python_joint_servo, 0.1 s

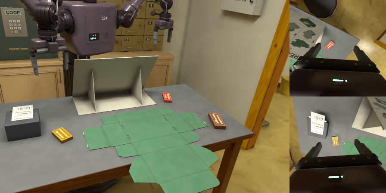R joints 8 132 0 125 -70 39 129, 344 -378 257, 0 0 -100, 0 100 0, 110. L joints 3 133 22 129 -75 46 143, 339 290 299, 0 0 -100, 0 100 0, 110. Torso joints 704. Base. Camera 1196 -737 593, -61 66 -44, 70 71 8
right.servo_j([0.137, 2.310, 0.007, 2.179, -1.224, 0.681, 2.253])
right.gripper.move(0.110)
left.servo_j([0.046, 2.317, 0.378, 2.247, -1.306, 0.810, 2.493])
left.gripper.move(0.110)
torso.move(0.704)
base.move(0.000, 0.000, 0.000)

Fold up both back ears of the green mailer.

right.servo_j([0.132, 2.311, 0.012, 2.179, -1.223, 0.682, 2.256])
left.servo_j([0.044, 2.318, 0.376, 2.243, -1.307, 0.811, 2.489])
base.move(0.034, 0.026, -0.077)
